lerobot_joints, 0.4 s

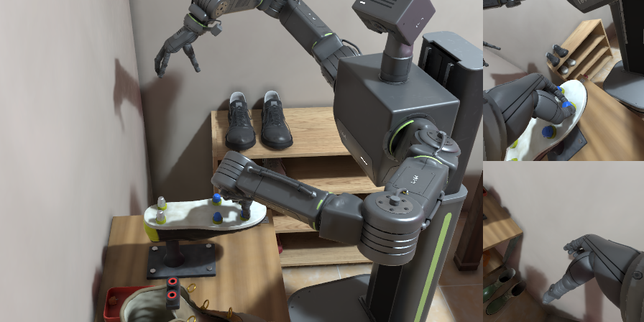R joints 146 68 -123 111 91 -73 41, 492 -315 309, 0 0 -100, 100 0 0, 81, tips 13 -10 103, 18 89 104, 3 90 105, -11 90 102, -24 88 86. L joints 106 49 -103 104 133 -68 -64, 438 118 175, 0 -1 -100, 35 94 -1, 3, tips 19 -28 103, 13 -51 104, 6 -37 54, -8 -34 48, -18 -34 43. Torso joints 650. Base. Camera 693 970 963, -22 -77 -59, -96 28 0
{"right_j1.pos": 146.4, "right_j2.pos": 68.5, "right_j3.pos": -123.5, "right_j4.pos": 111.3, "right_j5.pos": 91.0, "right_j6.pos": -73.2, "right_j7.pos": 40.5, "right_grip.pos": 100, "right_thumb_x.pos": 12.5, "right_thumb_y.pos": -10.4, "right_thumb_z.pos": 103.3, "right_index_x.pos": 17.7, "right_index_y.pos": 89.0, "right_index_z.pos": 104.3, "right_middle_x.pos": 3.3, "right_middle_y.pos": 89.6, "right_middle_z.pos": 105.3, "right_ring_x.pos": -10.5, "right_ring_y.pos": 89.9, "right_ring_z.pos": 102.2, "right_little_x.pos": -23.7, "right_little_y.pos": 87.8, "right_little_z.pos": 85.8, "left_j1.pos": 105.8, "left_j2.pos": 48.9, "left_j3.pos": -103.0, "left_j4.pos": 104.0, "left_j5.pos": 132.9, "left_j6.pos": -67.6, "left_j7.pos": -64.3, "left_grip.pos": 4, "left_thumb_x.pos": 19.2, "left_thumb_y.pos": -28.5, "left_thumb_z.pos": 103.0, "left_index_x.pos": 13.2, "left_index_y.pos": -50.9, "left_index_z.pos": 104.2, "left_middle_x.pos": 5.7, "left_middle_y.pos": -36.9, "left_middle_z.pos": 53.9, "left_ring_x.pos": -8.1, "left_ring_y.pos": -34.0, "left_ring_z.pos": 48.4, "left_little_x.pos": -17.9, "left_little_y.pos": -33.8, "left_little_z.pos": 43.5, "t1.pos": 650.5, "forward.pos": 0.0, "left.pos": 0.0, "turn_left.pos": 0.0}

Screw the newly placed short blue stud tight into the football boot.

{"right_j1.pos": 146.4, "right_j2.pos": 68.6, "right_j3.pos": -123.5, "right_j4.pos": 111.4, "right_j5.pos": 90.9, "right_j6.pos": -73.2, "right_j7.pos": 40.6, "right_grip.pos": 100, "right_thumb_x.pos": 12.5, "right_thumb_y.pos": -10.3, "right_thumb_z.pos": 103.3, "right_index_x.pos": 17.8, "right_index_y.pos": 89.0, "right_index_z.pos": 104.3, "right_middle_x.pos": 3.3, "right_middle_y.pos": 89.6, "right_middle_z.pos": 105.3, "right_ring_x.pos": -10.6, "right_ring_y.pos": 89.9, "right_ring_z.pos": 102.2, "right_little_x.pos": -23.7, "right_little_y.pos": 87.8, "right_little_z.pos": 85.8, "left_j1.pos": 111.8, "left_j2.pos": 54.7, "left_j3.pos": -108.6, "left_j4.pos": 114.4, "left_j5.pos": 122.2, "left_j6.pos": -53.1, "left_j7.pos": -37.4, "left_grip.pos": 8, "left_thumb_x.pos": 19.7, "left_thumb_y.pos": -25.8, "left_thumb_z.pos": 103.6, "left_index_x.pos": 13.2, "left_index_y.pos": -53.6, "left_index_z.pos": 104.7, "left_middle_x.pos": 5.6, "left_middle_y.pos": -36.9, "left_middle_z.pos": 54.5, "left_ring_x.pos": -8.2, "left_ring_y.pos": -33.6, "left_ring_z.pos": 48.9, "left_little_x.pos": -17.9, "left_little_y.pos": -32.7, "left_little_z.pos": 44.5, "t1.pos": 651.1, "forward.pos": 0.0, "left.pos": 0.0, "turn_left.pos": 0.0}
